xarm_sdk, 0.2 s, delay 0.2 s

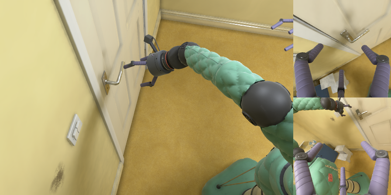R 484 -157 1205, 9 98 -19, 98 -12 -15, 102. L 676 387 1182, 53 55 -65, 60 -78 -16, 102. Camera 167 646 2089, 39 -23 -89, -54 -84 -2
right.set_servo_cartesian([484.1, -156.8, 1204.5, -141.6, -75.7, 45.7])
right.set_gripper_position(849)
left.set_servo_cartesian([675.8, 386.8, 1182.5, -166.1, -48.3, 27.2])
left.set_gripper_position(850)

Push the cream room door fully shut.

right.set_servo_cartesian([484.2, -156.9, 1204.6, -141.5, -75.6, 45.6])
left.set_servo_cartesian([659.2, 378.5, 1182.1, -166.8, -46.5, 27.8])
